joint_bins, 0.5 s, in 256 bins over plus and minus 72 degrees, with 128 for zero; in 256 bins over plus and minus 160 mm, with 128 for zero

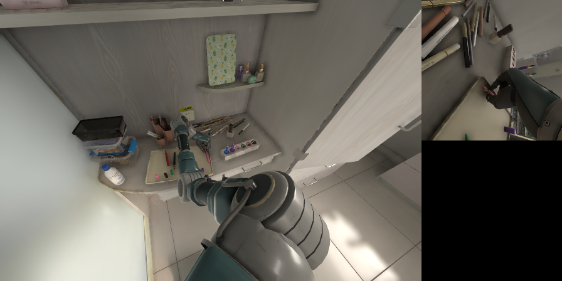R joints 38 4 39 66 -62 -110 70, 435 -451 18, -28 19 -94, -58 -81 1, 0, tips 15 41 124, 15 63 125, 7 43 69, -9 40 61, -21 40 56. Torso joints 684. Base. Head -53 47. Camera 100 -67 655, 41 -54 -74, -80 -60 0

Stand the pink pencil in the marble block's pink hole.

128 128 127 131 127 126 125 0 128 128 128 128 128 128 128 128 124 128 129 126 128 129 125 128 128 128 128 128 128
